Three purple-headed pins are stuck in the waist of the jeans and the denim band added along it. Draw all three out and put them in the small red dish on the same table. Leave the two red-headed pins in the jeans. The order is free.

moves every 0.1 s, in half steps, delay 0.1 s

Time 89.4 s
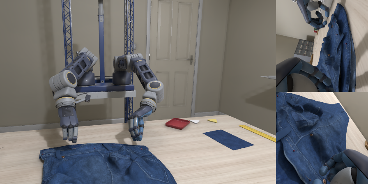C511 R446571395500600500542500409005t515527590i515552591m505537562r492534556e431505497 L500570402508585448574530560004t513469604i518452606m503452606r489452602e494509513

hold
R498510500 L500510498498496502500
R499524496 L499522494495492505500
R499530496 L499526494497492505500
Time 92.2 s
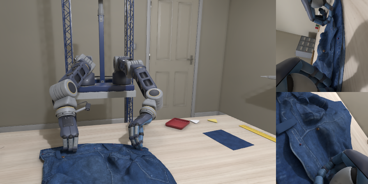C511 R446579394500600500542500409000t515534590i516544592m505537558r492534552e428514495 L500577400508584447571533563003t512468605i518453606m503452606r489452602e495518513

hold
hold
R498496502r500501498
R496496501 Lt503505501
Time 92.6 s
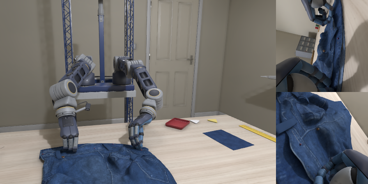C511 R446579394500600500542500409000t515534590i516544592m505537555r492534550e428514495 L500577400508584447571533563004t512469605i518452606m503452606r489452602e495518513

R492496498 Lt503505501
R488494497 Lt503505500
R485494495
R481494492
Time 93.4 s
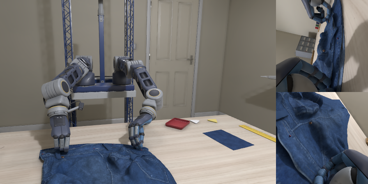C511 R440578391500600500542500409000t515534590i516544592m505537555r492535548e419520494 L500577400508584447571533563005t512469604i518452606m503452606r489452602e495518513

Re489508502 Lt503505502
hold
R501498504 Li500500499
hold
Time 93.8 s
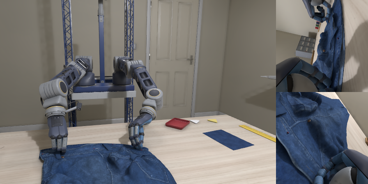C511 R439578390500600500542500409000t515534590i516544592m505537555r492535548e415523493 L500577400508584447571533563004t512469604i518453606m503452606r489452602e495518513

hold
Lt503504501
hold
Li500500501
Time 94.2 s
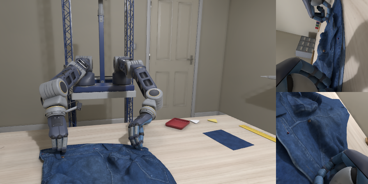C511 R439578390500600500542500409000t515534590i516544592m505537555r492535548e416523493 L500577400508584447571533563005t512470604i518452605m503452606r489452602e495518513

Rt500504498r500501500
Ri501496498 Le511508505
Rm500500501r500500501
Rt501503499 Le515508507
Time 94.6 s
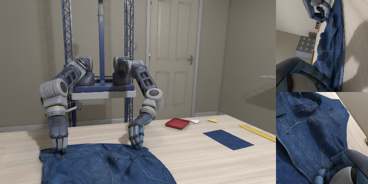C511 R439578390500600500542500409000t515534590i516544592m505537555r492536548e416523493 L500577400508584447571533563004t512469604i518452606m503452606r489452602e495518513

hold
Ri500497498m500500501r500500501 Le515510507
hold
R503494503t500503498m500500501r500500501e516484503 L501500506t504504502e515504507
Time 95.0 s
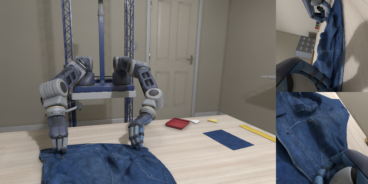C511 R439578391500600500542500409000t515534591i516544592m505537556r492535549e415523493 L500577400508584447570533563004t513469604i518453606m503452606r489452602e498518514

R512490511e554448506 L502488509e519486508
R524486520 L504474509i500500499
R526482522 L504466509
R533484526 L515466518t498498499
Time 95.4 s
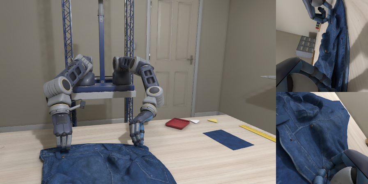C511 R442576393500600500542500409000t515534591i516544592m505537556r492535550e425514494 L501573401508584447571533563008t516473606i518453605m503452606r489452602e502515515

R557478541 L542468540t497497499
R578476556 L565472561502498500500t497497499i500500501
R587482562 L575478571507494504500t498498499
R587492562e574458545 L576486574513492505500
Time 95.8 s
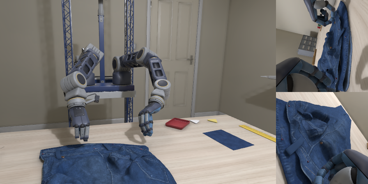C511 R456572402500600500542499409000t515534590i516544592m505537556r492535550e439500500 L511568410508585448570532564005t513470605i518452605m503452606r489452602e512502521

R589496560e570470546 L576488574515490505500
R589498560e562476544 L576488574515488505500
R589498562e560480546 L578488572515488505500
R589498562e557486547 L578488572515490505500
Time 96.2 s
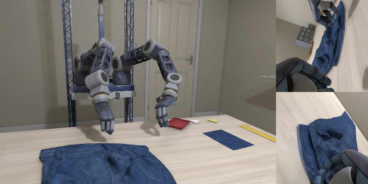C511 R475572415500600500542500409000t515534590i516544592m505537556r492535550e453492510 L528566426509590458563528573004t513469605i518453606m503452606r489452602e522490530

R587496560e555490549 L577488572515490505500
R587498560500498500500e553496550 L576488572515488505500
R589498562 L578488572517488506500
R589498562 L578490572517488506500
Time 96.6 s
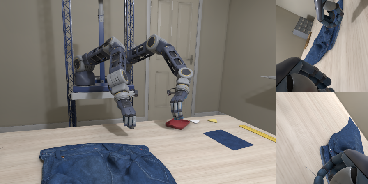C511 R495572428500600500543500410000t515534590i516544592m505537556r492535550e465489521 L545564442508595469555522581004t513469605i518453606m503452606r489452602e528483538

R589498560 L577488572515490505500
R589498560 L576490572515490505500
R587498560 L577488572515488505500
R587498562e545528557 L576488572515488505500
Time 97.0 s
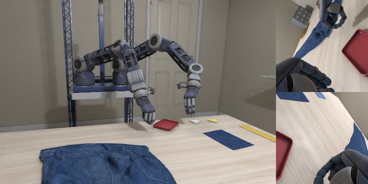C511 R514572441500600500543500410000t515534590i516544592m505537556r492535550e476490532 L562562458505598481547514587004t513469605i518453606m503452606r489452602e532479544

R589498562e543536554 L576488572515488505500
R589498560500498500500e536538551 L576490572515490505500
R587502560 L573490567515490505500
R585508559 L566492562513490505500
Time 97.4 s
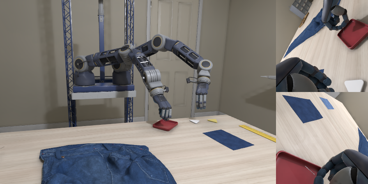C511 R533572454500600500544500410000t515534590i516544592m505537556r492535550e485497544 L579560474502600493540506592004t513469605i518453606m503452606r489452602e536479549

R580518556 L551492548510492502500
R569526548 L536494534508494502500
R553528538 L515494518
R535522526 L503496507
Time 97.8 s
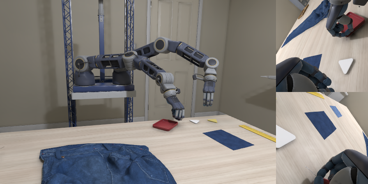C511 R550577465500600500544500410000t515534590i516544592m505537556r492535550e489507550 L589559483500600500534500594004t513469605i518453606m503452606r489452602e540483552

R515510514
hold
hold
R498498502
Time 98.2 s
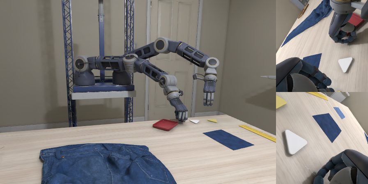C511 R553579467500600500544500410000t515534590i516544592m505537556r492535550e490512551 L589559483500600500534500594004t513469605i518453606m503452606r489452602e540483552

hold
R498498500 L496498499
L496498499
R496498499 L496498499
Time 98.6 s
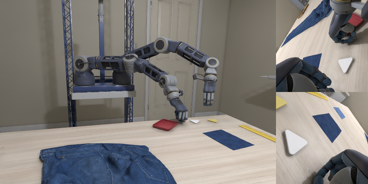C511 R553579467500600500544500410000t515534590i516544592m505537556r492535550e490512551 L589559483500600500534500594004t513469605i518453606m503452606r489452602e540483552

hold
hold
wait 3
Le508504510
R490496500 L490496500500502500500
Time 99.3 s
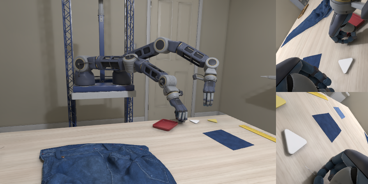C511 R553579467500600500544500410000t515534590i516544592m505537556r492535550e489512551 L588559483500600500534500594004t513469605i518453606m503452606r489452602e540483552

R469496499500496500500 L469496499500508500500e501484513
R449496499500492498500 L447496497500516500500
R433498500500488500500e494434509 L439496497500524500500
R431498499500486500500 L437498497500530500500
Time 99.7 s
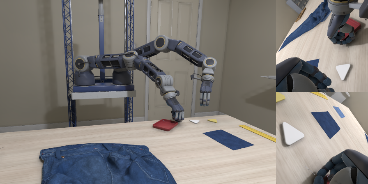C511 R547579467501600500547500411000t515534590i516544592m505537556r492535550e490505552 L583559482500600500540500592004t513469605i518453606m503452606r489452602e540480554

R440498501500486500500 L445498498500528500500
R457496501500488500500 L460498497500520500500
R477498501 L478496499500510500500
hold
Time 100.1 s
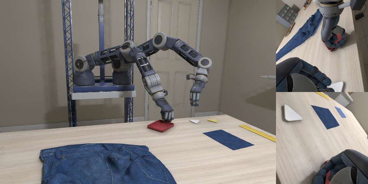C511 R535579467501600500555499416000t515534590i516544592m505537556r492535550e485491549 L572559482500600500557500582004t513469605i518453606m503452606r489452602e538477553

hold
R489498483500510502500 L488498479
R479498463500520502500 L478498458
R477498456500526500500 L475498454
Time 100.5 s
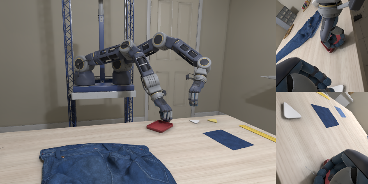C511 R534579465500600500553500415000t515534590i516544592m505537556r492535550e485492549 L570559480500600500558500582004t513469605i518453606m503452606r489452602e537477552

R480496461500528498500 L480498461
R488498479500518500500 L487498477
R495498493498508500500
R498498500498502500500
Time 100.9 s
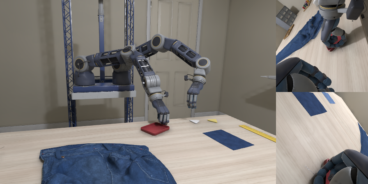C511 R530579457500600500538500407000t515534590i516544592m505537556r492535550e487499548 L566559471500600500558500582004t513469605i518453606m503452606r489452602e535480547

hold
hold
hold
L501498504
R499498504
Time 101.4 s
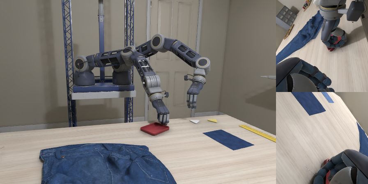C511 R530579457500600499537499407000t515534590i516544592m505537556r492535550e487500549 L566559471500600500558500582004t513469605i518453606m503452606r489452602e535480547

hold
hold
hold
R498472500
R495450497500502500500e494470501
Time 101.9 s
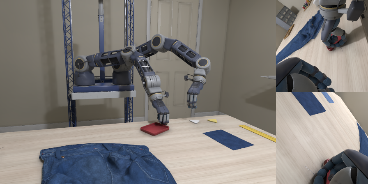C511 R530579457500600499537500407000t515534590i516544592m505537556r492535550e487500549 L566559472500600500558500582004t513469605i518453606m503452606r489452602e535480547

R480460479500508500500e490480488
R463486461500514500500
R458502456500516500500
R463506463500514500500
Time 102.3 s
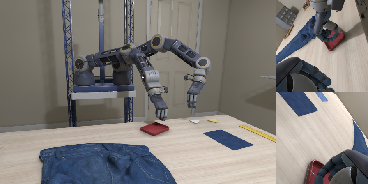C511 R526573453500600500532500405000t515534590i516544592m505537556r492535550e486496547 L566559472500600500558500582004t513469605i518453606m503452606r489452602e535480547

R478504479500508500500
hold
hold
hold
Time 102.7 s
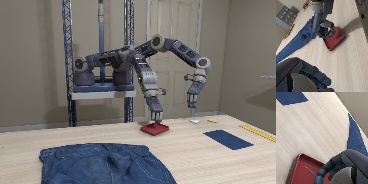C511 R521574448500600500525500403000t515534590i516544592m505537556r492535550e485498543 L566559472500600500558500582004t513469605i518453606m503452606r489452602e535480547

R498510500
R497524497
R497526497
R498518500
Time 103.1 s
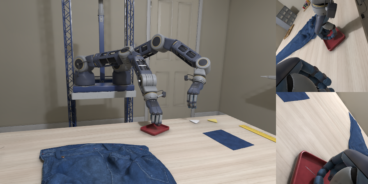C511 R521577447500600500525500403000t515534590i516544592m505537556r492535550e485500543 L566559472500600500558500582004t513469605i518453606m503452606r489452602e535480547

R498508500
hold
R498498502
hold
Rt500502499 Lt500505500i500494500m500495500r500495500
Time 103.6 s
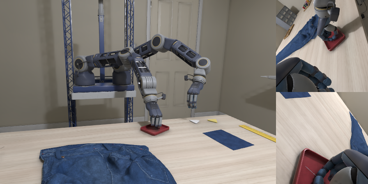C511 R521579447500600500525500403000t515534590i516544592m505537556r492535550e485502542 L566559472500600500558500582004t513469605i518453606m503452606r489452602e535480547

Rt500501500i500499500 Lt500507500i500493500m500493500r500493500
Rt500499500i500501500
Rt500497500i500503500 Lr500497500
Rt500494500i499506500
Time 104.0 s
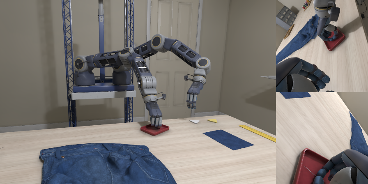C511 R521579447500600500526500403000t515533591i516545592m505537556r492535550e485502542 L566559472500600500558500582016t513475605i518446606m503446606r489445602e535480547

Ri499507500m500500502r500499502
Rm500500504r500499504
Rt500498500m500500505r500499504
Rm500499503
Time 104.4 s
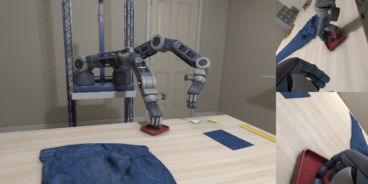C511 R521579447500600500526500403004t515528591i515552592m505537559r492534553e485502542 L566559472500600500558500582018t513476604i518446606m503445606r489445602e535480547

Rm500500502r500500502
hold
hold
R498494502
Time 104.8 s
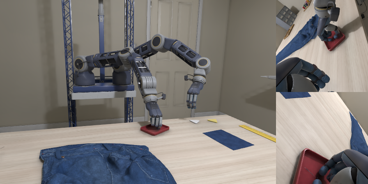C511 R521579447500600500526500403005t515527591i515552592m505536562r492534555e485502542 L566559472500600500558500582018t513476604i518446606m503445606r489445602e535480547

R494470499
R488444491
R462444467
R434462447 L496498501
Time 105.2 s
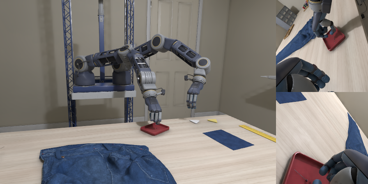C511 R519572445500600499526500403005t515527591i515552592m505536562r492534555e484498542 L566559472500600500558500582018t513476604i518446606m503445606r489445602e535480547

R418480433e460484446 L479500493
R415488430 L461502483500504500500
R411494428 L442504475500512500500
R413492428 L431506471498520500500
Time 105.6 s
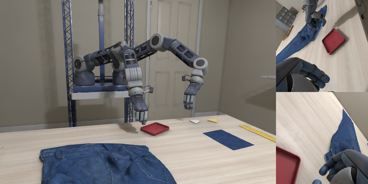C511 R502568430500600500525500403005t515527591i515552592m505536562r492534555e476493531 L561560469500600500559500580018t513476604i518446606m503445606r489445602e534479546

R413492428 L425508469500526500500
R413492428 L423510469500528500500
R413494430500502500500e441526442 L421512467500528500500
R415496430e437536441 L423514467500526500500
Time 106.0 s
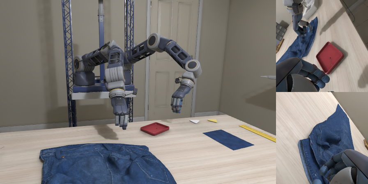C511 R483567414500600500525500403005t515527591i515552592m505536562r492534555e463494517 L545562462500600500574500568018t513476604i518446606m503445606r489445602e529480541

R418506433e431546442 L430520473500524500500
R423518438e426556445 L440524477500520500500
R441528452 L454528484500512500500
R456526466 L469526491
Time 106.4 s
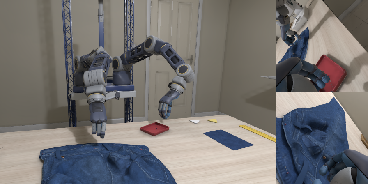C511 R467570400499600500525500403005t515527591i515552592m505536562r492534555e449504505 L531567456500600500584500555018t513476604i518446606m503445606r489445602e524484534

R477516483 L484514499
hold
L500498502
hold
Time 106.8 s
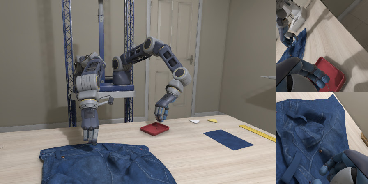C511 R463573397500600500525500403005t515527591i515552592m505536562r492534555e441511500 L528570455500600500584500554018t513476604i518446606m503445606r489445602e523486532

hold
R500498502
hold
L502498502
hold
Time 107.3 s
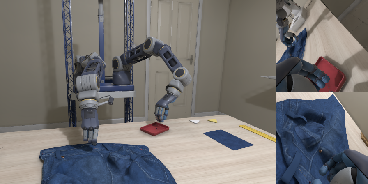C511 R463573396500600500525500403005t515527591i515552592m505536562r492534555e441511500 L528570455500600500584500554018t513476604i518446606m503445606r489445602e523486532

hold
hold
L498508498500506500500
L497518495500508500500
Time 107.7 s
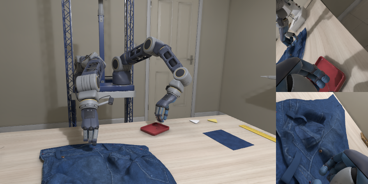C511 R463573396500600500525500403005t515527591i515552592m505536562r492534555e441511500 L528570455500600500584500554018t513476604i518446606m503445606r489445602e523486532

L497522497500506500500
L498518500500504500500
L500516500
L500512500
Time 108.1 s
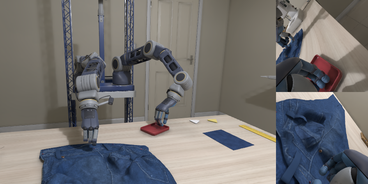C511 R463573396500600500525500403005t515527591i515552592m505536562r492534555e441511500 L528575454500600500587500550018t513476604i518446606m503445606r489445602e523491531

L498506502
L498500502
hold
hold
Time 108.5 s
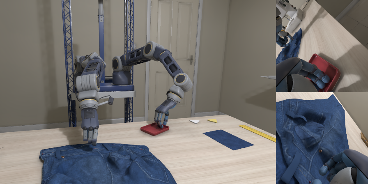C511 R463573396500600500525500403005t515527591i515552592m505536562r492534555e441511500 L528577454500600500587500550017t513476604i518446606m503446606r489445602e523493530

hold
Lm500500499
Li500499499
Lt500499500i500501500m500501500r500502500
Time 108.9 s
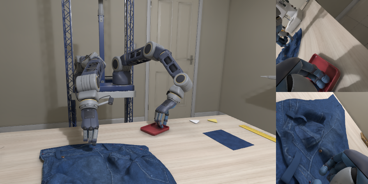C511 R463573396500600500525500403005t515527591i515552592m505536562r492534555e441511500 L528577454500600500587500550017t513476604i518446606m503446605r489445602e523493530

Lt500495500i500505500m500504500r500506500
Li500504500
Lt500495500i500506500m500505500r500506500
Lt500495500i500505500m500504500r500506500
